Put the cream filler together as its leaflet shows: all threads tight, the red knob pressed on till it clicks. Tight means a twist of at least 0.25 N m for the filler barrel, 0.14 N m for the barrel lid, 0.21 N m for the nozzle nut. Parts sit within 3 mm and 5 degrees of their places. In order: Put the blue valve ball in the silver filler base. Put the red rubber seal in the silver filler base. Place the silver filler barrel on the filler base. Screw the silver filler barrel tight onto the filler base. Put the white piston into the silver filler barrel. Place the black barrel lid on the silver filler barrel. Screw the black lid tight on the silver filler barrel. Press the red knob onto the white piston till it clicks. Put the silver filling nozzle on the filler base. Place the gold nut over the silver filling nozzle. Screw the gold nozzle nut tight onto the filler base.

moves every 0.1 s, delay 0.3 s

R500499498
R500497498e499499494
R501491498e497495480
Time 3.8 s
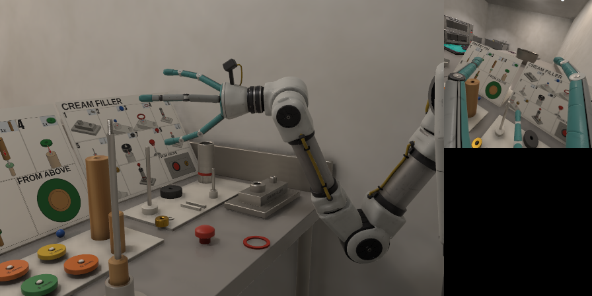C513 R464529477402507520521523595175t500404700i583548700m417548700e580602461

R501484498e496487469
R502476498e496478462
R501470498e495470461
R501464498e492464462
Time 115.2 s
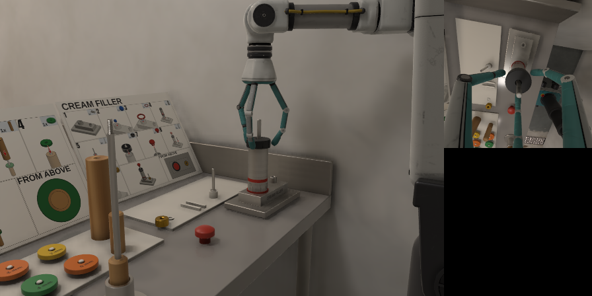C513 R521553493500600500575500434062t500462699i532518699m468519699e609478466

R500499499500539501500t500510498i485491497m514492497
R501499498501561500500t500516495i477487493m523487493
R500499498500571500500t500516496i477488493m522486493
R500499498500575500500
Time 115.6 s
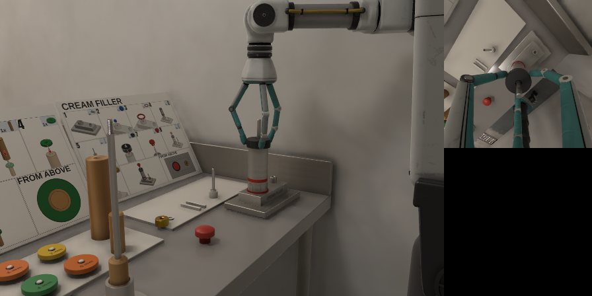C513 R521553493500600500592500462056t500467699i530517700m470517699e609478465

R500498498500576500500e501498500
R500499498500576500500
R500499498500576500500i477489494
R500499498500577500500
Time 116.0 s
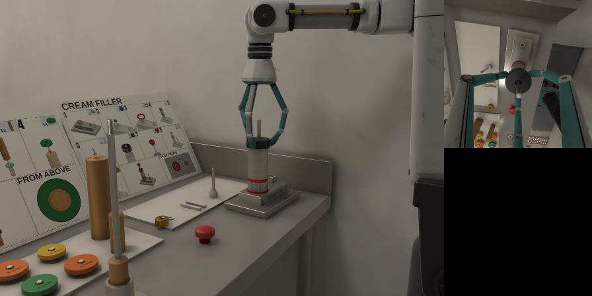C513 R522554493500600500538500408052t500468698i529516699m472516699e610479465

R500498498501577500500
R499499498500577500500
R499499498500577500500
R499499499500577500500i477490494m521486494
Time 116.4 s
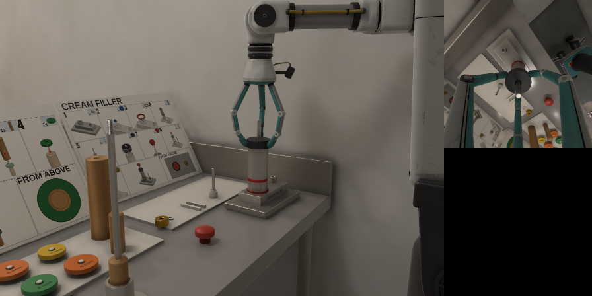C513 R522554493500600500468500405052t500468698i529516699m472516699e610478465

R499499499500576500500e501498500
R499499499501576500500
R499498499501576500500
R499498499501577500500
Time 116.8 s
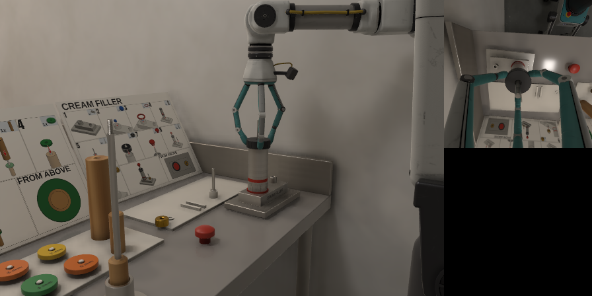C513 R522554493500600500405500468052t500468699i529516699m472516699e609479465

R499499499500577501500
R500499499500577501500
R500499499500573501500
R500498499500554500500
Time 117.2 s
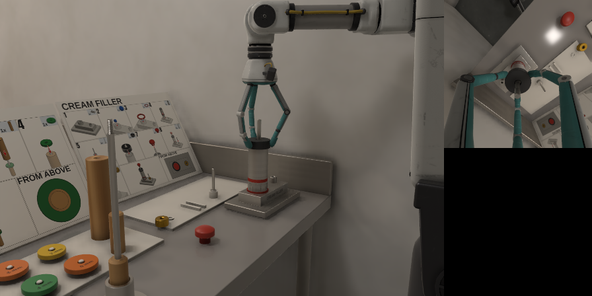C513 R522554493501600500408500538052t500468699i528516699m471515699e609479465

R500498499500532500500
hold
hold
hold
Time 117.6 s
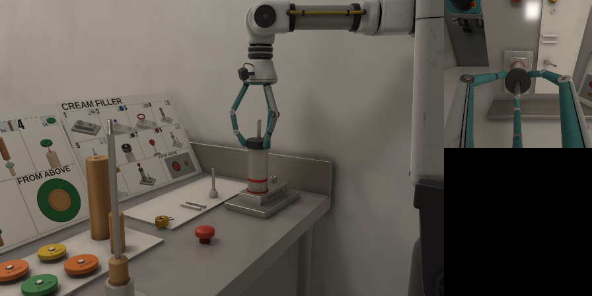C513 R522554493500600500460500592052t500468699i528516699m471515699e610479465

hold
R500498499501507500500
R500499499501513500500
R500499499500519500500
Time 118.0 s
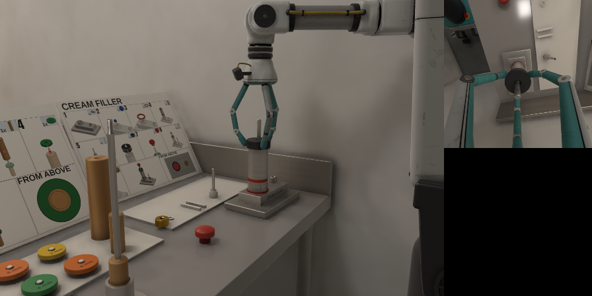C513 R522554493500600500472500596052t500468699i528516699m471515699e610479465

R500499499500522500500
R500499499500523500500e501496500
R500499499500523500500
R500498499500522500500
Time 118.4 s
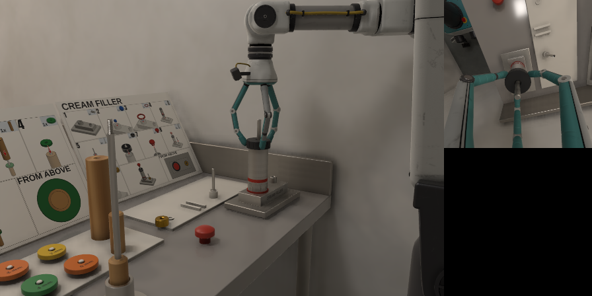C513 R522554493500600500482500598052t500468699i528516699m471515699e610479465

R500499499500522500500
R500499499500522500500
R500499499500523500500
R500499499500523500500
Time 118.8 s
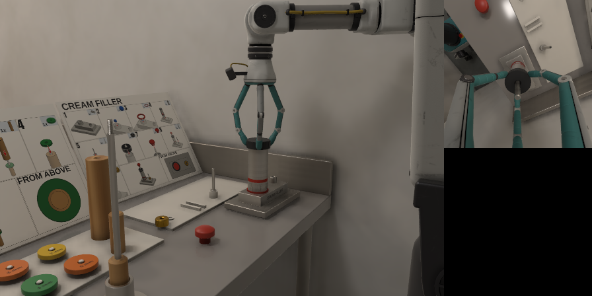C513 R522554493500600500506500600052t500468699i528516699m471515699e609479465

R500499499500523500500
R500499499501523500500
R500499499501523500500i477492494
R500499499500519500500
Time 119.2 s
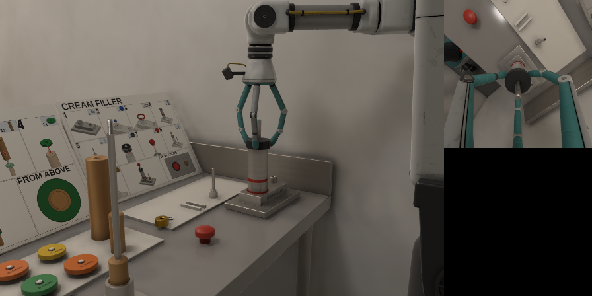C513 R522554493500600500529500596052t500468699i528515699m471516699e609479465

R500499499500515500500i477493494m520485494
R500499499500511500500
R499499499500509500500i475496493m518481493
R500499499500497500500
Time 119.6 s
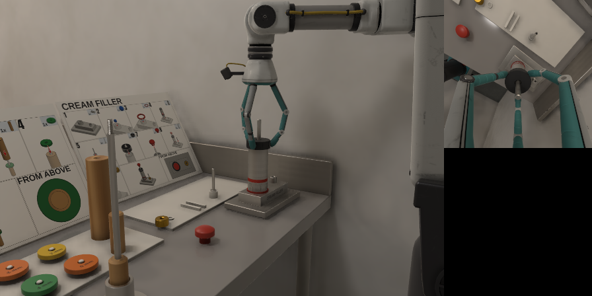C513 R522554493500600500551500586052t500468699i529514699m472517699e610479465

Ri474498494m517479493
hold
hold
Ri475498494m517480493
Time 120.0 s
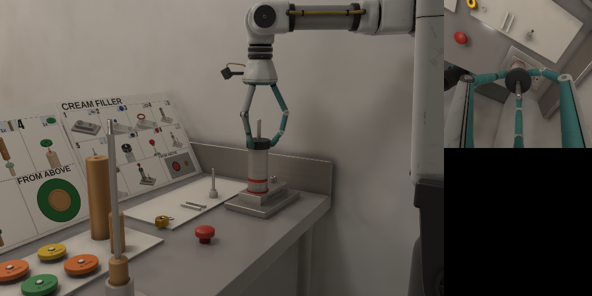C513 R522554493500600500557500582052t500468699i530513699m473518699e609479465

Rt500508499i487499498m509490498
Rt500499500i500499500m501500500
Ri501500500m499501500
Rt500499500i501501500
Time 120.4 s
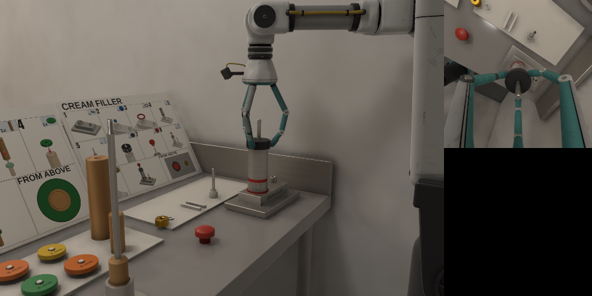C513 R522554493500600500552500585053t500467699i530514699m472517699e609479465

Rt500499500i501502500m498500500
Rt500498500i502502500m498501500
Rt500491500i506505500m493503500
Ri506505500m493503500
Ri504505500
hold
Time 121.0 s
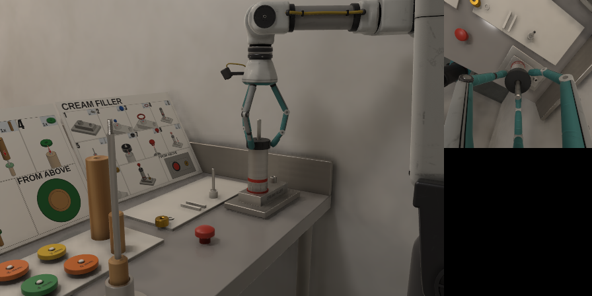C513 R522554493500600500553500585058t500465699i532516699m470519699e610479465

R500495498
R500490498
R499480497501500501500
R498468494503499501500
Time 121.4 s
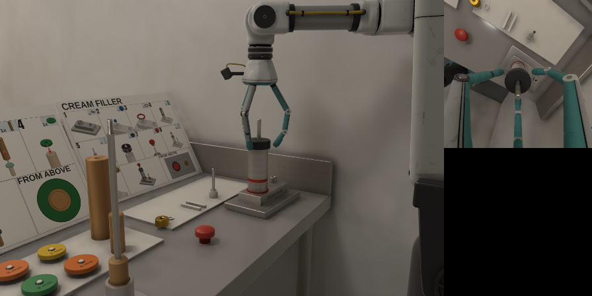C513 R522554493500600500553500585073t500457699i538521699m463522699e610479465

R494465486507495503500
R489469476513490506500
R484483464518485509500t500504500i496498500m504497500
R479499454522481511500
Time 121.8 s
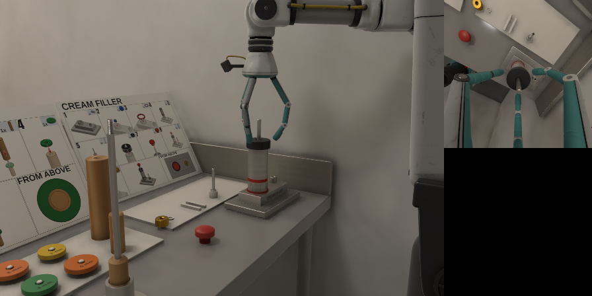C513 R521548493499600501553499585073t500457699i538521699m463522699e610478465

R474513446522477511500t500505500i496498500
R471524442519475509500t500504500i496498500m503498500
R468532441514474506500t500501500i498499500m502499500
R467537443507474501500t500507499i491495498m510495498e479519506
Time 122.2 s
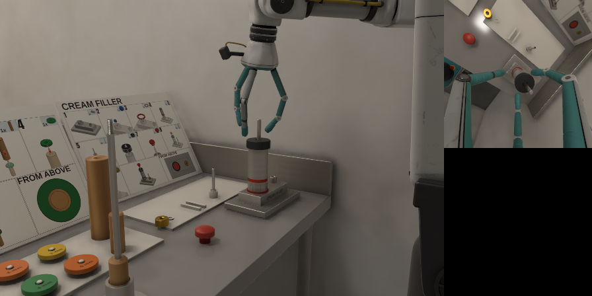C513 R516543484489597520540486591066t500460699i534520699m467519699e614477464

R467540446501475496500t500501500i499499500m501500500
R467542450495476491500t500508499i491495499m509495499
R468545452490476486500t500498501i503502501m496502501
R468546454486477483500
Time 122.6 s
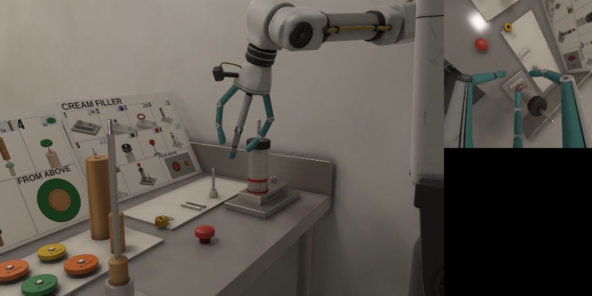C513 R505553467477593529515474595052t500466698i528516698m473516698e612482464

R470544459484479482500i505503501m494503501
R474540465485482483500e442517501
R481532473489487486500
R488522482493491491500
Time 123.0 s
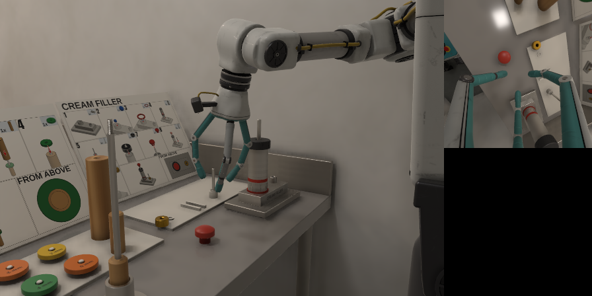C513 R495568452486598514487484598056t500465699i530517699m471517699e595490467

R494512490496495495500
R498505495498498498500
hold
hold
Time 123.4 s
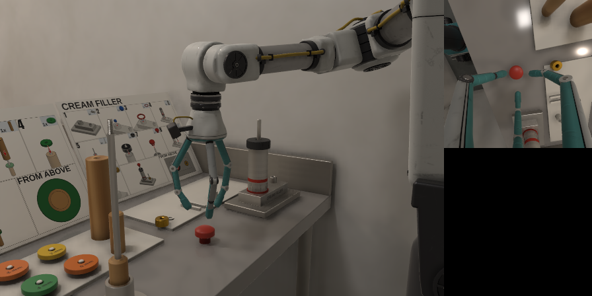C513 R490578443499600501472498596058t500465699i530518699m469517699e579495468

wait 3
R501504498
R501510497
R502516497
R502518497500499500500
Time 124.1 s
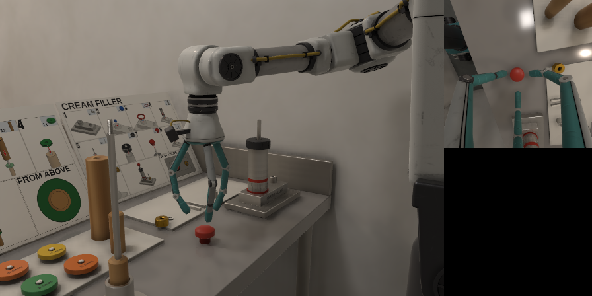C513 R490579443500600500471500596058t500465699i530518699m469517699e577496467

R501519498
R501518499
R500516499
R500512499
